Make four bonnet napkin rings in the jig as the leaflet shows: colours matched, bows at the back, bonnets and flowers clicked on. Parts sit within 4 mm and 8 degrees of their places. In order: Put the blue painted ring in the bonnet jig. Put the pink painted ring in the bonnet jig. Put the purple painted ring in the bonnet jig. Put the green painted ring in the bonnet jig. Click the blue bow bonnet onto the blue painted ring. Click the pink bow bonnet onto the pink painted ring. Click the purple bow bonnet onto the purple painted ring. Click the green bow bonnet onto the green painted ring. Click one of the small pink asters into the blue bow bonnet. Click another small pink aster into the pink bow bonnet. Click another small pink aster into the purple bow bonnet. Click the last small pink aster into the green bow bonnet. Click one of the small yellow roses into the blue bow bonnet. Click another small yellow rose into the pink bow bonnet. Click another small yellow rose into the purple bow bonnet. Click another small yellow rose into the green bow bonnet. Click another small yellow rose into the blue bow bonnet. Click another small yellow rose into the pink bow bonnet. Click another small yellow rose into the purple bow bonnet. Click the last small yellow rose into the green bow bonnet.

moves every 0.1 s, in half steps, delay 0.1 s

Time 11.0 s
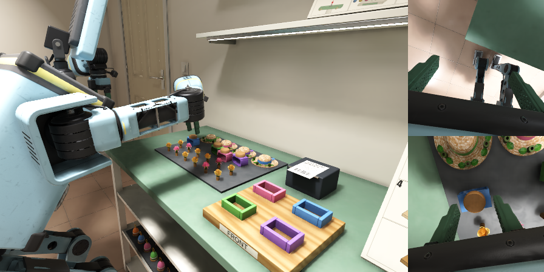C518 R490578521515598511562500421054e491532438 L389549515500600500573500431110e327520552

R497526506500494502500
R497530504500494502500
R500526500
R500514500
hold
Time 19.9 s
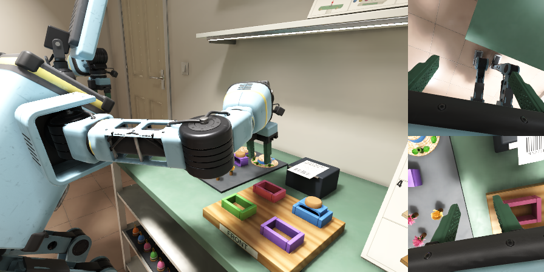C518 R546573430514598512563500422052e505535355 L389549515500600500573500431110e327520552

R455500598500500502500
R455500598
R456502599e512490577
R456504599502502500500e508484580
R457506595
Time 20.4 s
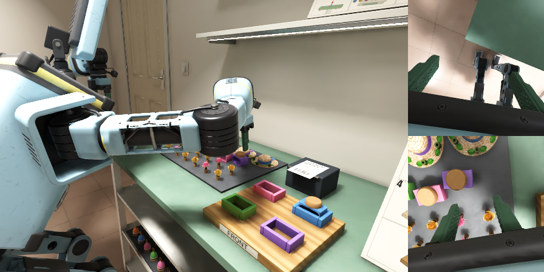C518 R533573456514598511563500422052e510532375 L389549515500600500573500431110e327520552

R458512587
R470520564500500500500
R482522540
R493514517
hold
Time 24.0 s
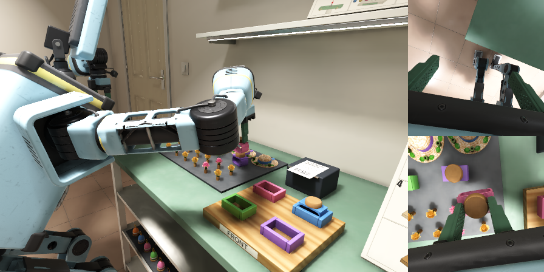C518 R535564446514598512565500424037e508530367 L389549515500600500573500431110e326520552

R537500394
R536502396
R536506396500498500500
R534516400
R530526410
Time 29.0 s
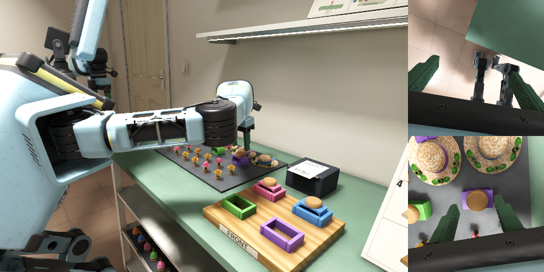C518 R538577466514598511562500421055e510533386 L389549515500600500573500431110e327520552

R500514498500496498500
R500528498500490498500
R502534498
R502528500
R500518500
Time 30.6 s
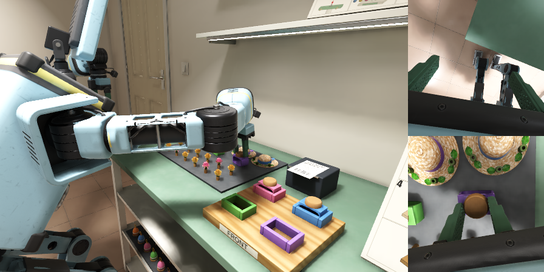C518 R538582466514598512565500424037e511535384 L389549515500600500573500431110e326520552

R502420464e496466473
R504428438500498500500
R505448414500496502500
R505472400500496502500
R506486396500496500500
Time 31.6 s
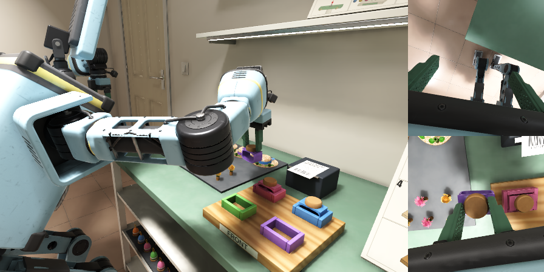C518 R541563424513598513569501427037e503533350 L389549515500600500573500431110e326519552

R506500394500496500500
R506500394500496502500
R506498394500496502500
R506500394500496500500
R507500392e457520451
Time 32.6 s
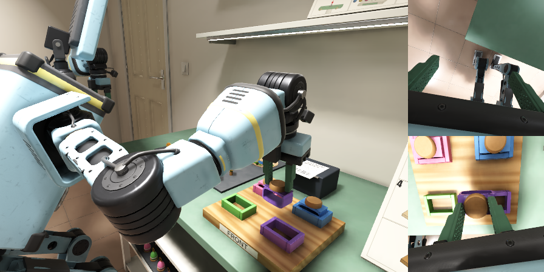C518 R545565367512598515574501433037e479542319 L389549515500600500573500431110e326520552

R503534470e482506485
R502522488498500500500e493504493
hold
hold
hold
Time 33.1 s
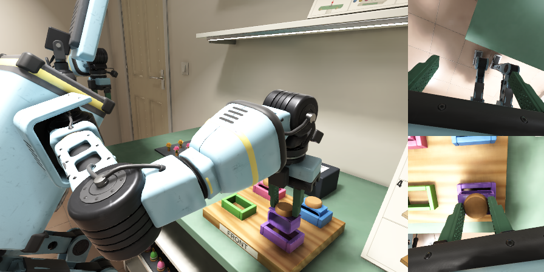C518 R546571358512598514574501433037e475544316 L389549515500600500573500431110e327520552

R500508502
R499518504502500498500
R500522502
R500518500
R500510500
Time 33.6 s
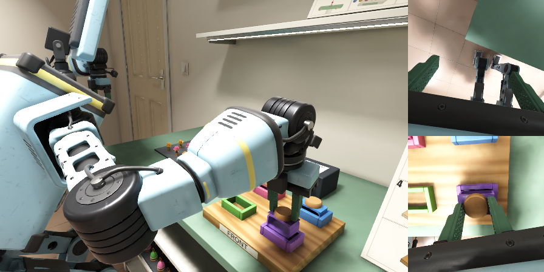C518 R546575358512598515574501433037e474544315 L389549515500600500573500431110e327520552

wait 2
R500500500
R500502500
R500510500
R500518500
R500520500
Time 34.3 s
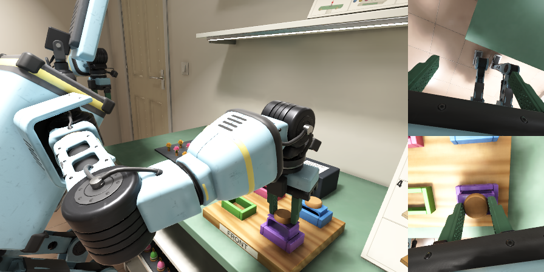C518 R546577358512598515574501433037e473545315 L389549515500600500573500431110e327520552

R498518500
R500510500
R500504500500500500515
hold
hold
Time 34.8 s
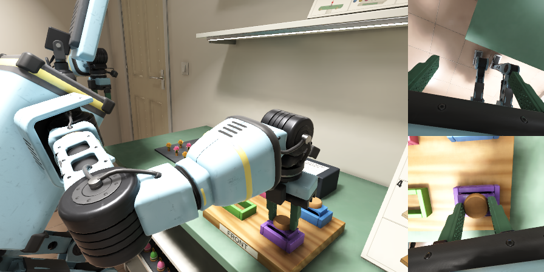C518 R546580358513598515574501433038e472545315 L389549515500600500573500431110e327520552

hold
hold
hold
R498482510
R496464524
R489464557
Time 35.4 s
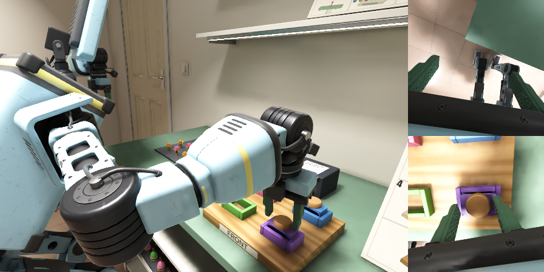C518 R545578360512598515574501433052e473544315 L389549515500600500573500431110e327520552

R482476588500502500500e535496524 Le500498500
R480488606500504500500
R479494610500504500500
R477502610500504502500
R479500610500504502500
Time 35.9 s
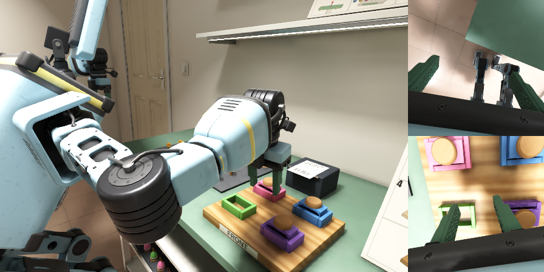C518 R540573384513598514572500431052e481542321 L389549515500600500573500431110e327520552

R477500610500504502500
R477500610500504500500
R477502610500504500500
R479500610500504500500
R479500608500504500500e547478574 Le498500500
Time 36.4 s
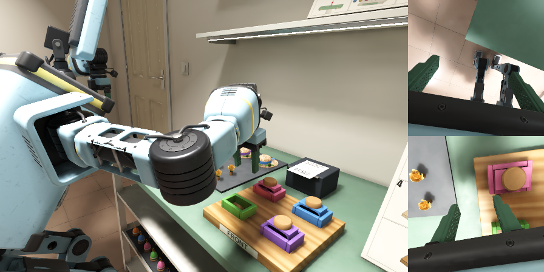C518 R534573414513598513569500428052e495537336 L389549515500600500573500431110e327520552

R479502608500504500500
R479500608500504500500
R477502608500504500500
R479500610502504500500
R479502610502504500500
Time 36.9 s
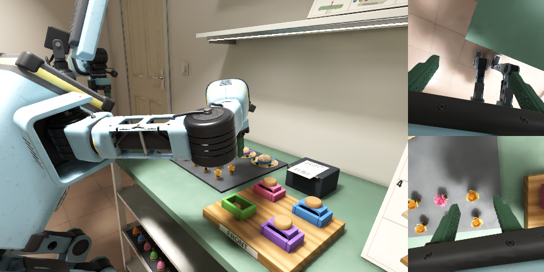C518 R528573443514598512566499425052e506532359 L389549515500600500573500431110e327519552

R479502608500504500500e519480602
R477500608500504500500
R477500608500504498500
R479504608500504498500
R480508606500504500500
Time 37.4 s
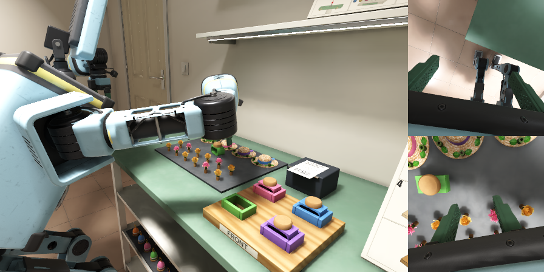C518 R521573473514598511563499423052e510529387 L389549515500600500573500431110e326519552

R481512598500504500500e483496597
R487518573
R491522545
R497516518
hold
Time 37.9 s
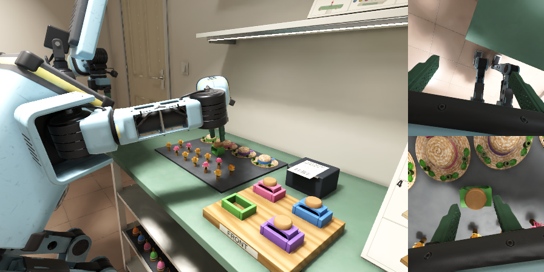C518 R517578493514599510562499421052e506529409 L389549515500600500573500431110e326519552

hold
R500500500
R500502502
R502514502502498500500
R504526503502498498500
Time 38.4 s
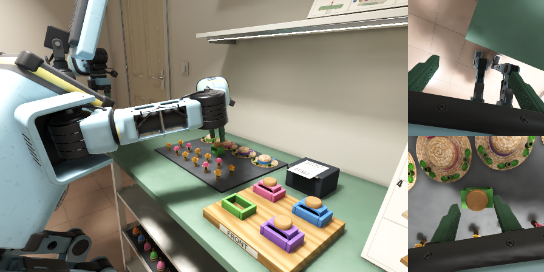C518 R517578493514598511562499421052e506529410 L389549515500600500573500431110e326519552

R504530501
R502526500500498500500
R500514500
R500504498
hold
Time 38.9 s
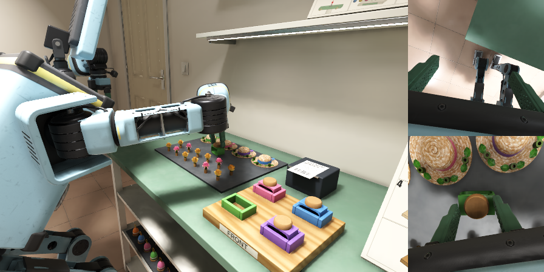C518 R518584493515598512563500422052e507533409 L389549515500600500573500431110e326519552

R500500500500500500460
R500500500500500500460
R500500500500500500460
R500500500500500500490
R500500500500500500490
R500500500500500500490
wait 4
R500478500
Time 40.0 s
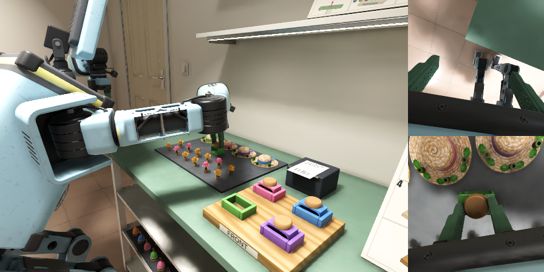C518 R518584493515598512563500422037e507533409 L389549515500600500573500431110e326519552

R501454496
R501428482e501466482
R502418460e505458464
R504428434500498500500
R505450414500496500500
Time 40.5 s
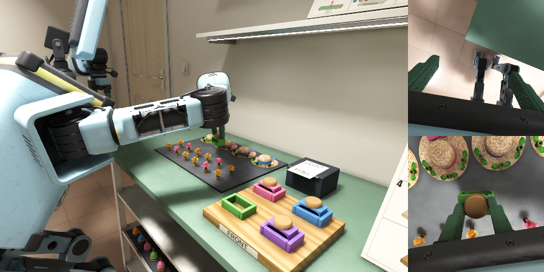C518 R518570489515598512563500422037e507526405 L389549515500600500573500431110e326519552

R507474400500496502500
R506488394500496502500
R506496394500494502500
R506500394498494502500e493508400
R507502392498494500500e486508397
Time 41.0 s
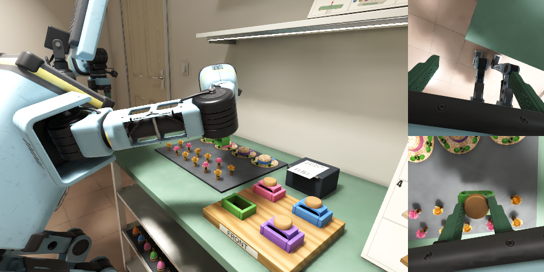C518 R520563462514598513566500425037e510526380 L389549515500600500573500431110e326519552

R507502392500494500500
R507502392500494502500
R506500394
R506500394498496500500
R506498394498494500500
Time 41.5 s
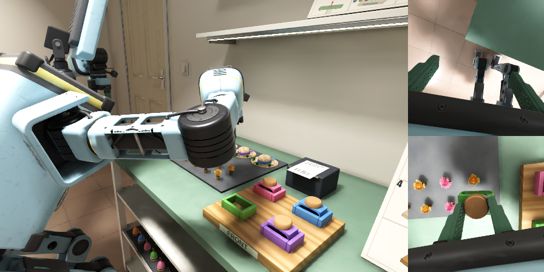C518 R522564433513598514570501429037e504531352 L389549515500600500573500431110e326519552

R506500394500494500500
R506500394500494500500
R507502392498494502500
R506506394498494502500
R507518400500496500500
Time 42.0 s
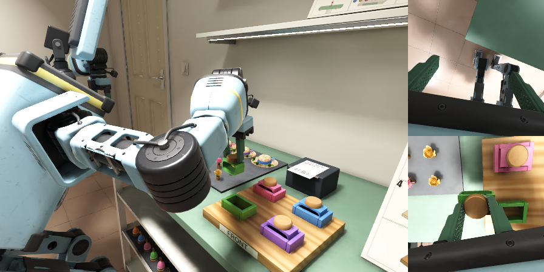C518 R524564404512598514574500433037e490538330 L389549515500600500573500431110e326519552

R506528410e443532449 Le502500500
R504534438
R503534470
R502522490498498500500
R500508498
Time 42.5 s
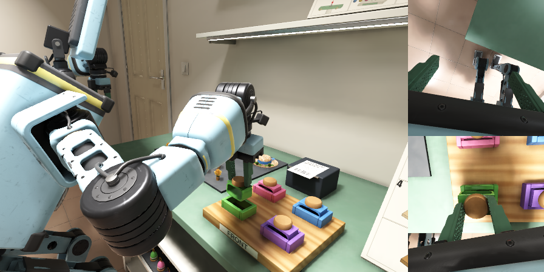C518 R526571385512598514575501434037e477544318 L389549515500600500573500431110e326519552

R500500500500500500500
hold
R500500500
R500506498
R499514496
R498518498
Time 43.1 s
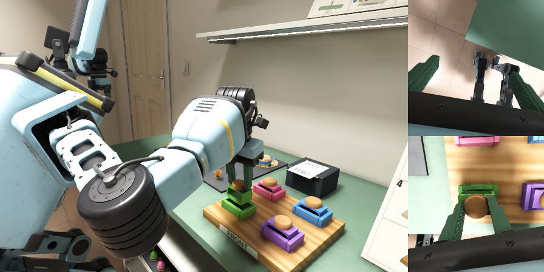C518 R526572384512598514576500435037e476545317 L389549515500600500573500431110e327519552

R500518500
hold
R500504498
hold
R500500500
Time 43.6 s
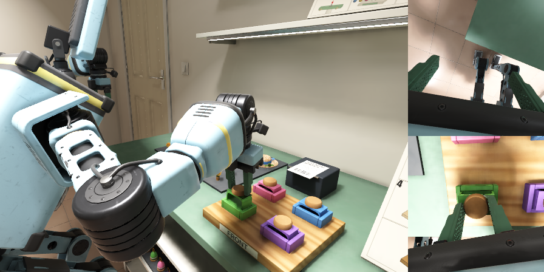C518 R526576384512598514576500435037e475545317 L389549515500600500573500431110e327519552

hold
R500508500
R500518500
R500522500
R498518500
R498510500
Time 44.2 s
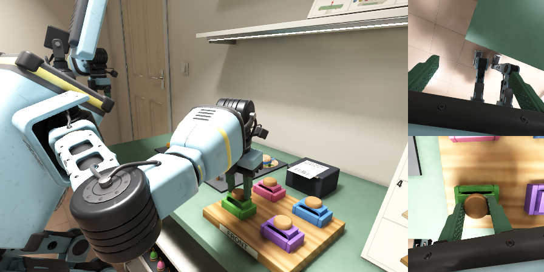C518 R526579384512598514576500435037e475545316 L389549515500600500573500431110e327519552

R500504500500502500515
hold
R500500500500500500500
R500500500
hold
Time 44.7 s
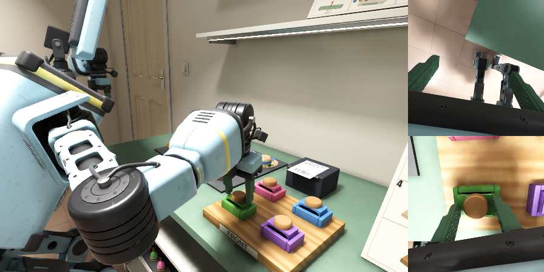C518 R526580384512598514575500434052e474545316 L389549515500600500573500431110e327519552

hold
R503480507
R509464520
R523466550502502498500
R536476580505504497516
R544486596505506495500
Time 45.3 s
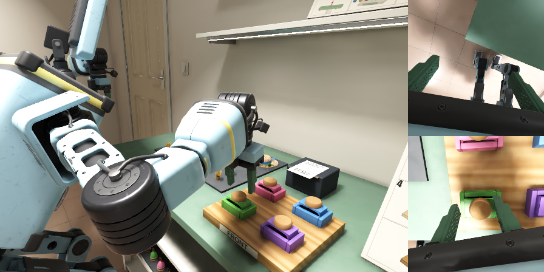C518 R528575389513598515575500434052e479543319 L389549515500600500573500431110e327519552

R545494600507508493500
R543498600507508493500
R546500598507508493500
R546500598507508491500
R546500598507508491500e543478573 Le498500500
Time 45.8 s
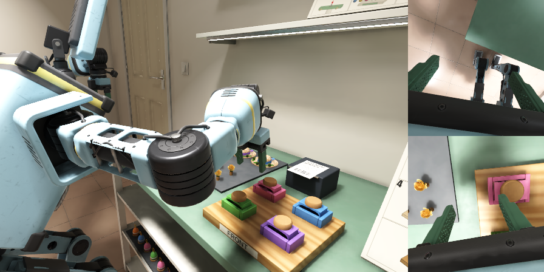C518 R539573416519596519570501429068e496537337 L389549515500600500573500431110e327519552

R545500600507508491500
R548498598505508491500
R546502598505508491500
R548500598507508491500
R546502598507508491500e521490586
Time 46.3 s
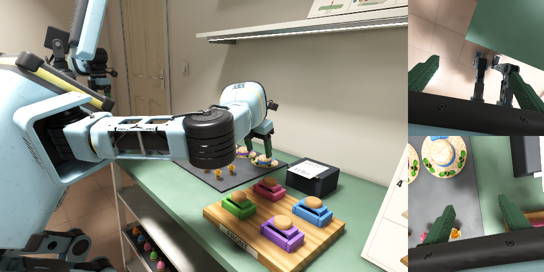C518 R551572443527593523565500424068e507532359 L389549515500600500573500431110e326519552

R546508596505506491500e516490592
R543524590505506491500e511498587
R537538576e506510578
R525542548
R513540522
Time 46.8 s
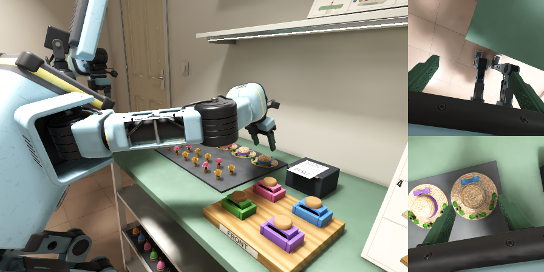C518 R562577468534590526560500420068e510532384 L389549515500600500573500431110e326519552

R505524505
R502508500500500498500
R500500500
hold
R500502500
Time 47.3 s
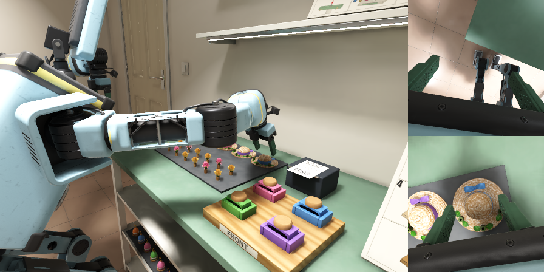C518 R564582471535590526560500420068e511534387 L389549515500600500573500431110e326519552

R500514498
R500526498
R500530500
R500528500
R500524500
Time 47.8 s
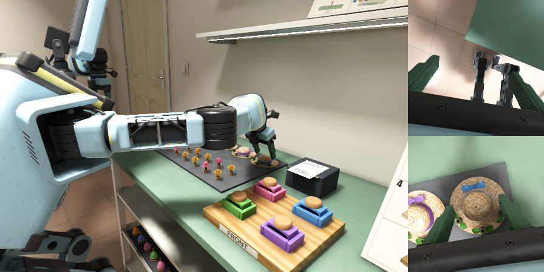C518 R564587471535590526560500420068e511536387 L389549515500600500573500431110e326519552

R500522500
hold
R500504500
hold
R500500500500500500460
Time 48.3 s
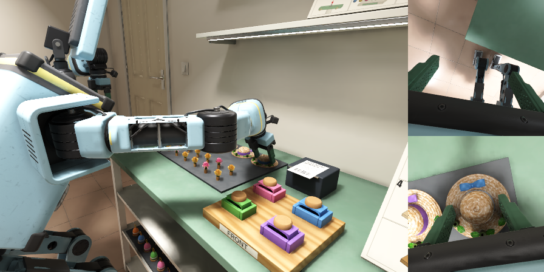C518 R564591471535590526560500420068e511538387 L389549515500600500573500431110e326519552

R500500500500500500460
R500500500500500500460
R500500500500500500460
R500500500500500500490
R500500500500500500490
R500500500500500500490
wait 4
R500476500
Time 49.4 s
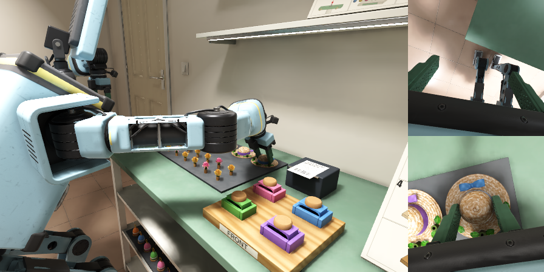C518 R564591471535590526560500420050e511538387 L389549515500600500573500431110e326519552

R500450500
R502420500e496464497
R503404496e496458499
R502396486e495456491
R501402468
